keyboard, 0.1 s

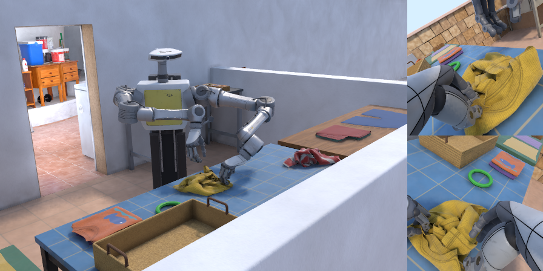R -29 680 1937, 33 94 7, -54 24 -81, 35, tips 14 25 134, 25 76 135, 6 77 136, -11 77 131. L 88 779 1858, -24 97 1, 85 21 49, 0, tips 19 -52 130, 23 -64 136, 6 -59 135, -11 -54 132. Base. Camera 810, -1 28 96, 100 3 0

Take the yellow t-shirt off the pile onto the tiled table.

R> d5 f7 w5 k1 e3 j1
